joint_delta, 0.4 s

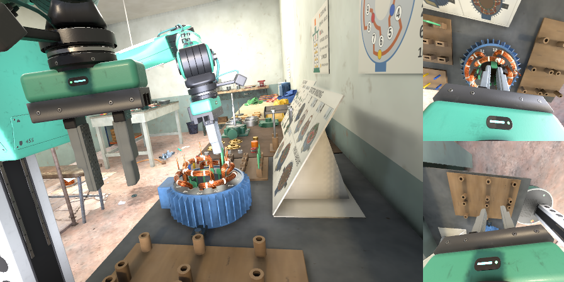R joints 104 60 -101 105 -83 89 -61, 568 -343 1033, 1 0 -100, -96 -26 -1, 32. L joints 103 14 -110 90 95 -70 73, 616 -7 965, 13 -2 -99, -1 -100 2, 14. Torso joints 635. Base. Camera 749 -571 1122, -25 94 -23, 97 22 -13

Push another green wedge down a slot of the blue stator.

L495495494499492500510486 B500500500
